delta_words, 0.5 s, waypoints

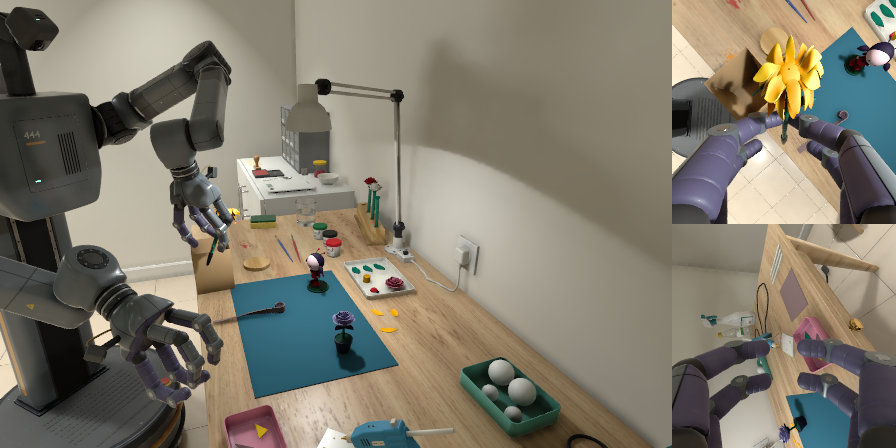R -199 468 532, 78 50 -36, -46 86 21, 29, tips 22 -24 156, 22 24 156, -22 25 157, -22 -25 156. L -304 417 977, 15 96 25, 92 -4 -39, 0, tips 23 11 174, 22 -9 174, -22 -39 178, -22 41 178. Camera 599, 0 36 93, 100 -1 0

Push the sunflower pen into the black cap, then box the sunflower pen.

R right 0 tipaway 0t500500500i500500500m500500500r500500500 L left 38 up 43 away 79 tipaway 21 cw 3 tipright 7 close 1t500471483i500540473m500500500r500500500
